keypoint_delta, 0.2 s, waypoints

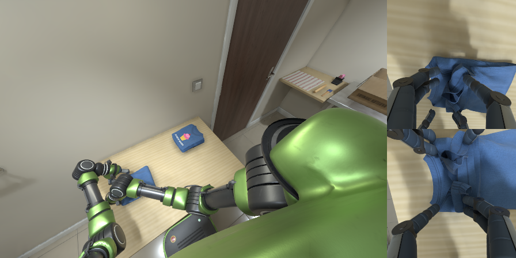R -388 822 162, -7 99 15, 85 -2 52, 43, tips 0 -31 146, 12 30 147, -12 29 146. L -442 822 263, 9 100 -4, 84 -5 53, 43, tips 0 31 146, 12 -30 147, -12 -30 147. Base. Camera 1737, 0 78 63, 100 0 0

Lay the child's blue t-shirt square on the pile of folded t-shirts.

R496501497496500498503500503t500500500i500500500m500500500 L497501498501500501493499496t500500500i500500500m500500500 B500500500
